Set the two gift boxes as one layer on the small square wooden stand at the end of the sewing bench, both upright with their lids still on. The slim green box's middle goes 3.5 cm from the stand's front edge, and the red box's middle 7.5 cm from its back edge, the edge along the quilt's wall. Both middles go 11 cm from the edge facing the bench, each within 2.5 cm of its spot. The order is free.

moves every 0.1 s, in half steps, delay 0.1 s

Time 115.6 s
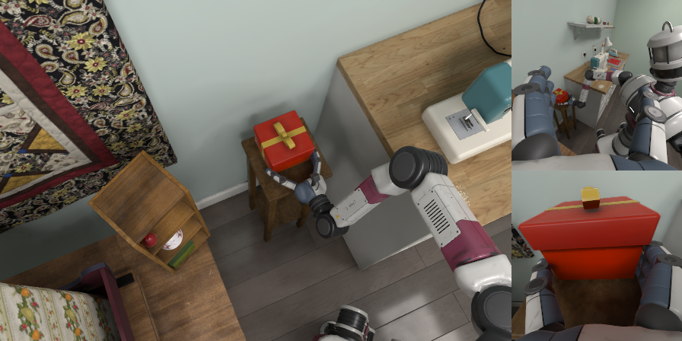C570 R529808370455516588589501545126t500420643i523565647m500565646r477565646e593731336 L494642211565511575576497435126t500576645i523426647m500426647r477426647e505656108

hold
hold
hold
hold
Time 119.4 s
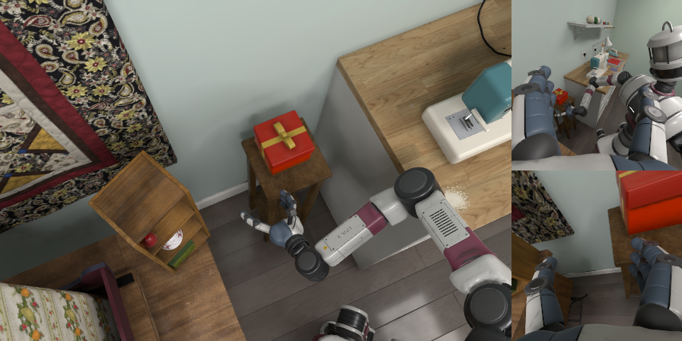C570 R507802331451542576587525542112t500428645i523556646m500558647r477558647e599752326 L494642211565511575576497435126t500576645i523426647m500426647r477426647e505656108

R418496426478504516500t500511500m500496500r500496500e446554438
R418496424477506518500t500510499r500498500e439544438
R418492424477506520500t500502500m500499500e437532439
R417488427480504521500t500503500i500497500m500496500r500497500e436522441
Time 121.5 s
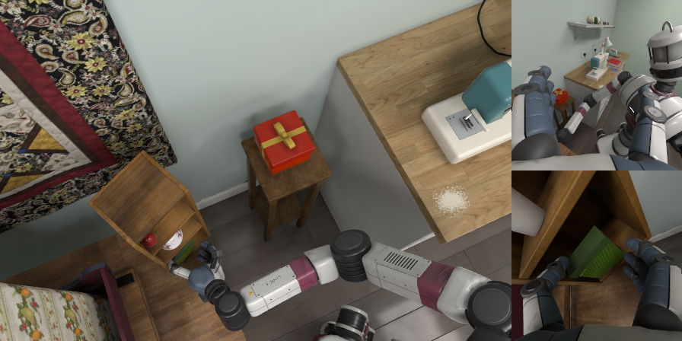C570 R454798297442550564578558525086t500447645i523551646m500551647r477551647e561763292 L494642211565511575576497435126t500576645i523426647m500426647r477426647e505656108

R500512500
R500512500t500501501
R500498500
hold
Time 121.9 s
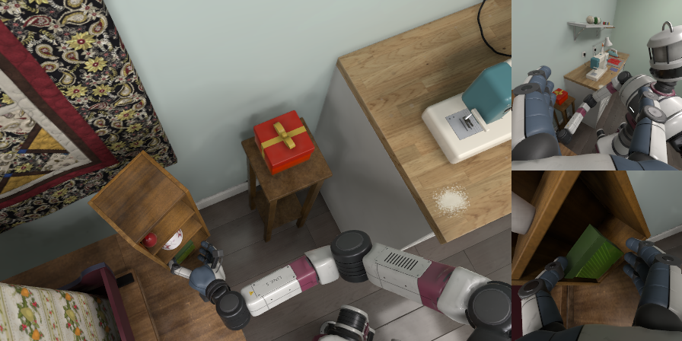C570 R455800298442550564577559524088t500445644i523551646m500551647r477551647e561763292 L495642211565511575576497435126t500576645i523426647m500426647r477426647e505656108

Rt500503501
hold
Rt500503500
hold
hold
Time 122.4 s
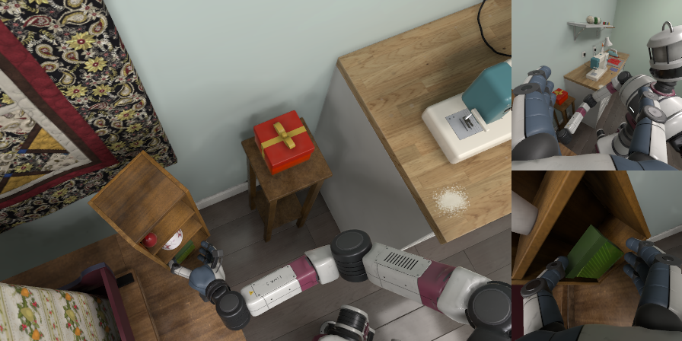C570 R454799298442550564577558525086t500447645i523551646m500551647r477551647e561763292 L494642211565511575576497435126t500576645i523426647m500426647r477426647e505656108

R503502501
R503504503
R506504506
R508504510t500503500
R508502512
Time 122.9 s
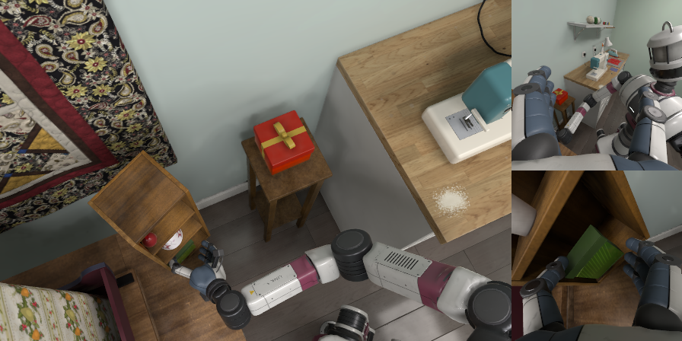C570 R455799298442550564577558525087t500446645i523551646m500551647r477551647e562763293 L494642211565511575576497435126t500576645i523426647m500426647r477426647e505656108

R509502509
R509502509
R507502508
Rt500504500
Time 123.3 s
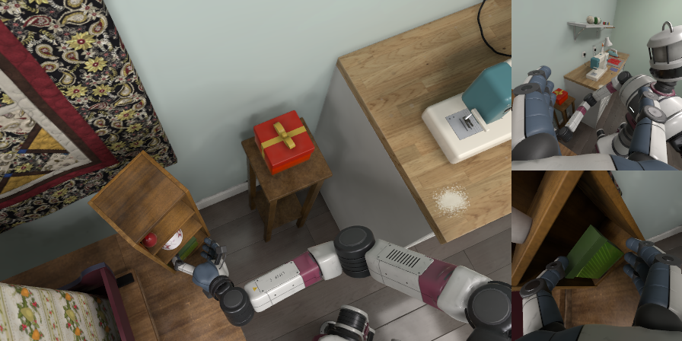C570 R457799300442550564577558525086t500446645i523551646m500551647r477551647e563763295 L494642211565511575576497435126t500576645i523426647m500426647r477426647e505656108

hold
hold
R500494500e503504495
R502484499e503504497
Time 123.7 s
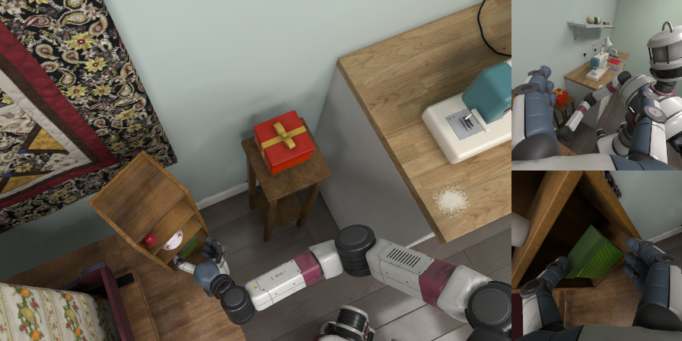C570 R457799301442550564577558525086t500447645i523551646m500551647r477551647e564763295 L494642211565511575576497435126t500576645i523426647m500426647r477426647e505656108

R505486496504498499500
R510492492509496497500t500499500
R521496487515492495500t500498500
R530496482523488492500
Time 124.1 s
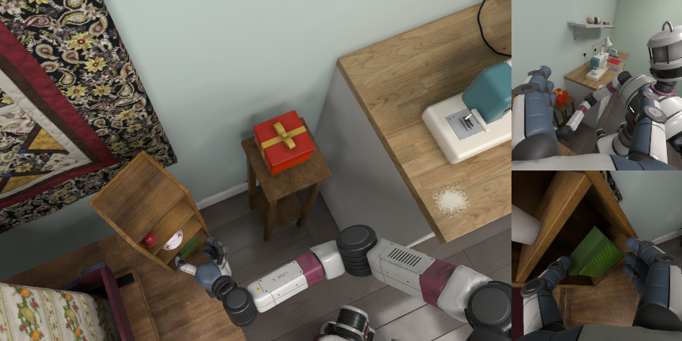C570 R459797299441548565578556529083t500449645i523551646m500551647r477551647e565764295 L494642211565511575576497435126t500576645i523426647m500426647r477426647e505656108

R530500482528486489500t500498500
R523504482530486488500
R511510488530486488500
R502516493530484488500
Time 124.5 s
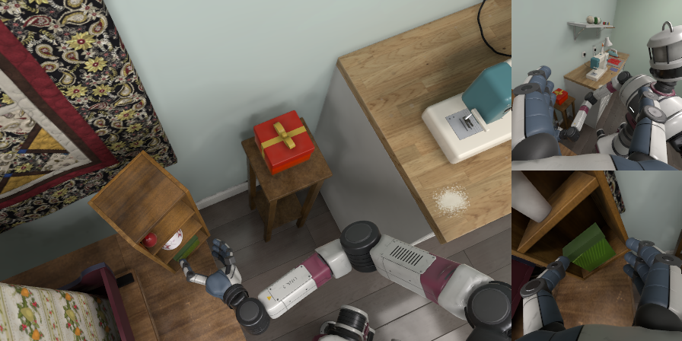C570 R465797296438539568578542547085t500448645i523551646m500551647r477551647e568765298 L494642211565511575576497435126t500576645i523426647m500426647r477426647e505656108

R493522498532484487500e499502496
R488524502532484489500
R485524501530484490500
R486522503530484488500
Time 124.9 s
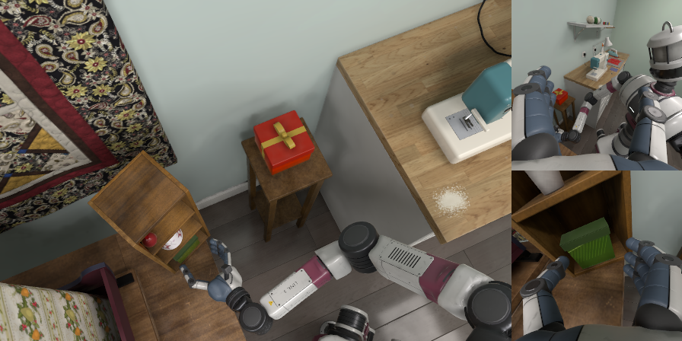C570 R463801296433529568574523563085t500447645i523551646m500551647r477551647e567765297 L494642211565511575576497435126t500576645i523426647m500426647r477426647e505656108

R488524502530486488500
R490522501526486489500
R492516501518490492500
R494510500511494494500
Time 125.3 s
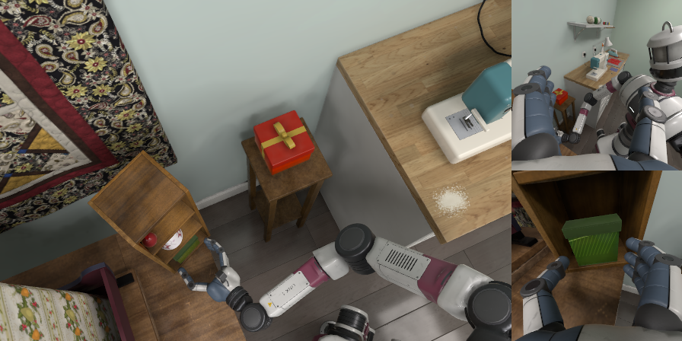C570 R460806296428520566568503573085t500447645i523551646m500551647r477551647e565764296 L494642211565511575576497435126t500576645i523426647m500426647r477426647e505656108

R497504499506496498500
hold
hold
hold
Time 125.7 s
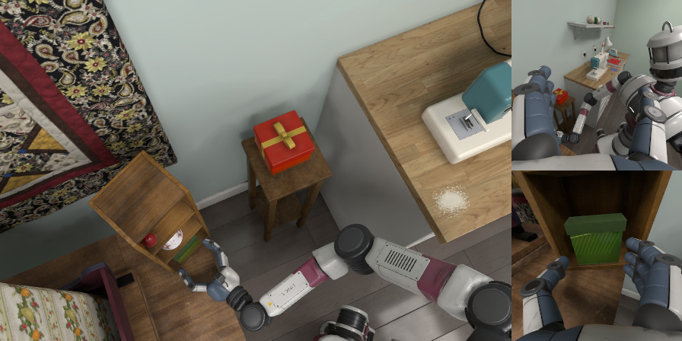C570 R460806296426519565566499575085t500447645i523551646m500551647r477551647e565764296 L494642211565511575576497435126t500576645i523426647m500426647r477426647e505656108

R492500509
R485498520498500501500
R480498523
R480498521
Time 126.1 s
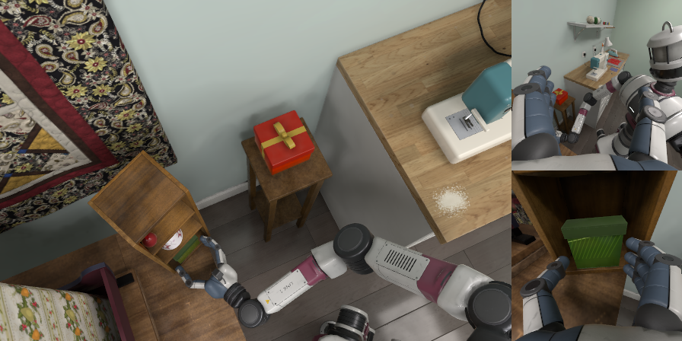C570 R458806298426519565566500575085t500447645i523551646m500551647r477551647e564763296 L494642211565511575576497435126t500576645i523426647m500426647r477426647e505656108

R482498516
R487500513
R494500506
hold
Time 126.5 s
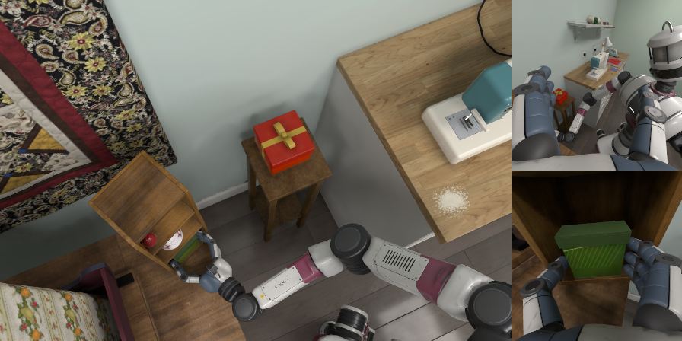C570 R454806301426519565566500575085t500447645i523551646m500551647r477551647e562762296 L494642211565511575576497435126t500576645i523426647m500426647r477426647e505656108

Ri500501500
hold
Rt500505500i500496500m500496500r500496500
Ri500495500m500495500r500495500
Ri500495500r500495500
Rt500503500i500495500m500495500r500495500
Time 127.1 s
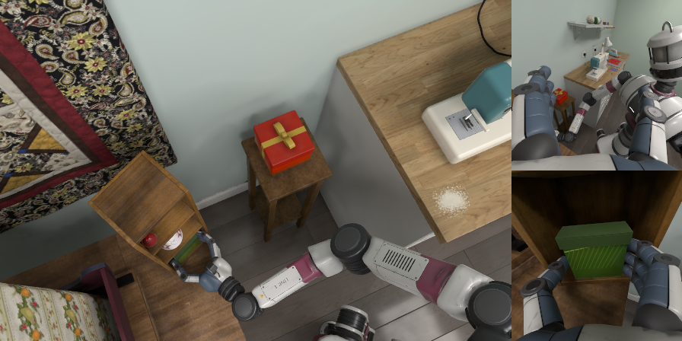C570 R454806302426519565566500575079t500450645i523547646m500547647r477547647e562761296 L494642211565511575576497435126t500576645i523426647m500426647r477426647e505656108

Rt500498500i500499500m500495500r500499500
Rt500499500m500499500
Rt500504500i500498500r500499500
Rt500508500i500497500m500499500r500497500
hold
R500494500t500507500i500496500m500497500r500495500
